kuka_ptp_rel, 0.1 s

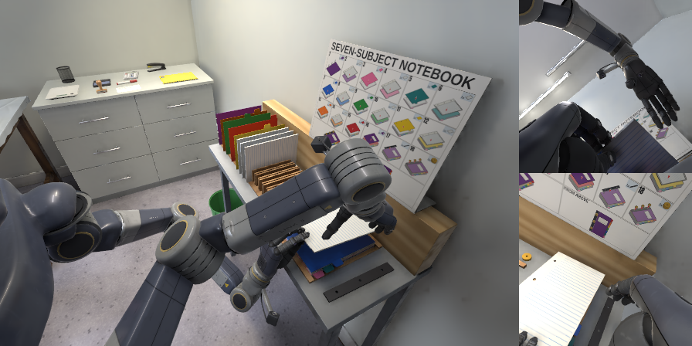R joints -39 104 58 60 -66 -98 -11, 612 -82 180, -9 20 -97, 99 -4 -10, 96, tips 15 -12 123, 21 106 124, 4 106 125, -13 107 122, -28 104 102. L joints 16 56 -101 75 -92 -92 118, 567 3 84, 94 -2 34, 34 2 -94, 0, tips 16 -42 123, 22 -55 126, 3 -54 125, -13 -53 121, -28 -50 109. Torso joints 337. Base. Camera 277 -320 594, 37 71 -60, 88 -47 -1

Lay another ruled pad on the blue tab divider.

L: PTP_REL {A1 -1.40, A2 -0.39, A3 0.78, A4 -1.72, A5 -0.34, A6 -1.49, A7 0.72}
